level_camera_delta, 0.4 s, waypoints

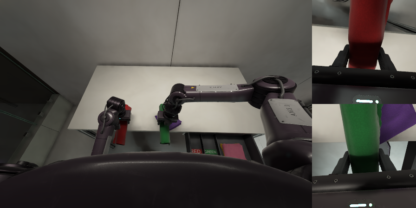R 51 641 253, -13 99 0, 99 13 0, 57. L -209 642 264, -10 99 0, -99 -10 0, 57. Base. Head 0 58. Camera 1641, 0 85 53, 100 0 0

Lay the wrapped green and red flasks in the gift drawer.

R500499499500500500495 L500499499500500500494 B495485500 E500500
